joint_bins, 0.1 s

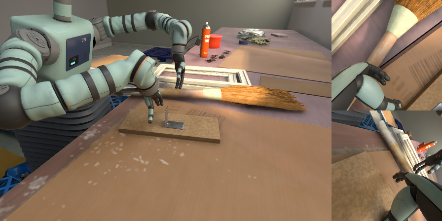R joints 56 71 -32 107 121 -83 -28, 526 -235 40, 21 -8 -97, 1 100 -8, 81, tips 13 -31 89, 18 110 90, 4 110 91. L joints 110 37 -84 77 -90 79 -55, 583 -60 96, -3 -84 -54, -2 -54 84, 45, tips 13 -11 105, 18 -68 105, 3 -68 106. Torso joints 141. Camera 641 -780 362, -13 87 -48, 99 16 1

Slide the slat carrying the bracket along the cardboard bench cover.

126 127 128 127 126 129 126 255 128 128 128 128 128 128 128 128 128 128 128 128 128 128 128 128 142 128 128 128 128 128 128 128 128 128 128
